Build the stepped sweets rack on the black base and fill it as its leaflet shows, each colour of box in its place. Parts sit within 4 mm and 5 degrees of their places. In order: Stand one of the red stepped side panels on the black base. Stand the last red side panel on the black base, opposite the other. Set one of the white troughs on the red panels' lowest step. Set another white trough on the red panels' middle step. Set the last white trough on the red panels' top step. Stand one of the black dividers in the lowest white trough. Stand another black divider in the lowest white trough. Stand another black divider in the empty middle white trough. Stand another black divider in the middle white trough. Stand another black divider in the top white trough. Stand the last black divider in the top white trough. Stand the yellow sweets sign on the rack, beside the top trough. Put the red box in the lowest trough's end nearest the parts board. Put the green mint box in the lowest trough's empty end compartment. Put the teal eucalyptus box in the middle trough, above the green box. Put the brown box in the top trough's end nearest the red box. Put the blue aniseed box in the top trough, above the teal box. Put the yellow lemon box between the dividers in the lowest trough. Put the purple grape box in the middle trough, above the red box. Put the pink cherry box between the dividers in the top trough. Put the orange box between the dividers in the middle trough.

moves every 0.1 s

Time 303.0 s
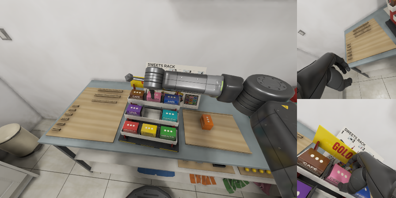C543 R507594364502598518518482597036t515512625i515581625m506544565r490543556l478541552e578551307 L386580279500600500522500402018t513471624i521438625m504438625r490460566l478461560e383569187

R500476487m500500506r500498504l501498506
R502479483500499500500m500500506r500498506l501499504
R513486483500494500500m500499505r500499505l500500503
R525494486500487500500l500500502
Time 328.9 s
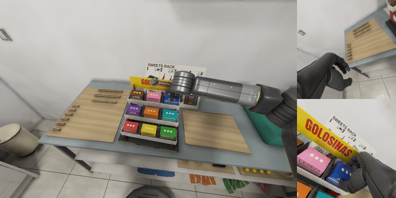C543 R532598361502598517520483597028t515517624i515575625m507545563r490542556l478542551e600555299 L386581279500600500522500402018t513471624i521438625m504438625r490460566l478461560e383569187

R500512501e500503500
R501513501e500504500
R501509501
hold
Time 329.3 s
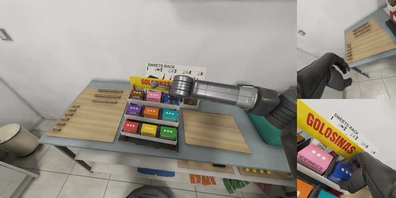C543 R532602361502599516520484597028t515517624i515575625m507545563r490542556l478542551e600556298 L386581279500600500522500402018t513471624i521438625m504438625r490460566l478461560e383569187

hold
hold
hold
R501501501t502518497i502483497r500501499
Rt501506499i501494499r500501500
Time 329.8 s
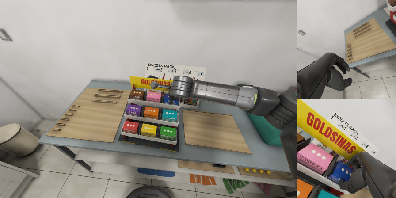C543 R532602361502599516520484597028t515517624i515575625m507545563r490542556l478542551e600557299 L386581279500600500522500402018t513471624i521438625m504438625r490460566l478461560e383569187

R501500500t500499500i500501500r500499500
R501498500t500499500i500501500r500499500
R501494500t500499500i500502500
R501489500t500498500i500502500
